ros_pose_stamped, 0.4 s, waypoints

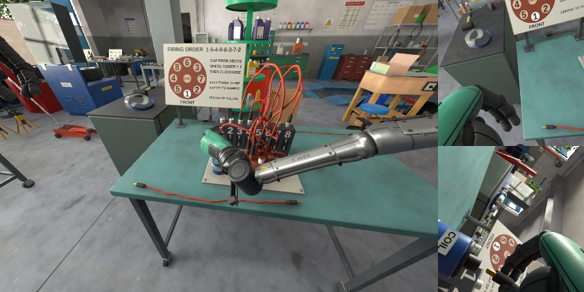R 617 -2 970, 96 -25 -11, 26 96 6, 9, tips 15 35 124, 23 59 125, 7 59 125, -10 43 55, -22 42 51. L 459 349 1161, -6 -30 -95, -98 -18 12, 24, tips 15 -27 124, 23 -66 125, 7 -66 125, -10 -40 66, -22 -39 60. Base. Head 0 22. Camera 192 0 1229, 82 0 -57, 0 -100 0
right_pose: {position: {x: 0.6169, y: -0.0023, z: 0.9703}, orientation: {x: 0.117, y: 0.736, z: -0.065, w: 0.663}}
right_gripper: {position: 0.0092}
right_thumb: {thumb_x: 0.0154, thumb_y: 0.0348, thumb_z: 0.1237}
right_index: {index_x: 0.0228, index_y: 0.0592, index_z: 0.1254}
right_middle: {middle_x: 0.0065, middle_y: 0.0588, middle_z: 0.1248}
right_ring: {ring_x: -0.0102, ring_y: 0.0434, ring_z: 0.0554}
right_little: {little_x: -0.0221, little_y: 0.0420, little_z: 0.0506}
left_pose: {position: {x: 0.4589, y: 0.3494, z: 1.1614}, orientation: {x: 0.764, y: -0.627, z: 0.073, w: 0.137}}
left_gripper: {position: 0.0236}
left_thumb: {thumb_x: 0.0152, thumb_y: -0.0272, thumb_z: 0.1245}
left_index: {index_x: 0.0235, index_y: -0.0659, index_z: 0.1255}
left_middle: {middle_x: 0.0066, middle_y: -0.0658, middle_z: 0.1253}
left_ring: {ring_x: -0.0097, ring_y: -0.0399, ring_z: 0.0663}
left_little: {little_x: -0.0216, little_y: -0.0393, little_z: 0.0596}
base: {forward: 0.0000, left: 0.0000, turn_left: 0.000}
head: {pan: 0.000, tilt: 0.385}

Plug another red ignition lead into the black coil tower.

right_pose: {position: {x: 0.6169, y: -0.0023, z: 0.9707}, orientation: {x: 0.117, y: 0.737, z: -0.066, w: 0.663}}
right_gripper: {position: 0.0000}
right_thumb: {thumb_x: 0.0143, thumb_y: 0.0567, thumb_z: 0.1148}
right_index: {index_x: 0.0210, index_y: 0.0462, index_z: 0.1204}
right_middle: {middle_x: 0.0059, middle_y: 0.0493, middle_z: 0.1204}
right_ring: {ring_x: -0.0103, ring_y: 0.0437, ring_z: 0.0552}
right_little: {little_x: -0.0214, little_y: 0.0411, little_z: 0.0512}
left_pose: {position: {x: 0.4587, y: 0.3493, z: 1.1616}, orientation: {x: 0.764, y: -0.627, z: 0.074, w: 0.136}}
left_gripper: {position: 0.0234}
left_thumb: {thumb_x: 0.0148, thumb_y: -0.0271, thumb_z: 0.1243}
left_index: {index_x: 0.0234, index_y: -0.0659, index_z: 0.1251}
left_middle: {middle_x: 0.0066, middle_y: -0.0659, middle_z: 0.1254}
left_ring: {ring_x: -0.0098, ring_y: -0.0400, ring_z: 0.0655}
left_little: {little_x: -0.0210, little_y: -0.0389, little_z: 0.0594}
head: {pan: 0.002, tilt: 0.387}
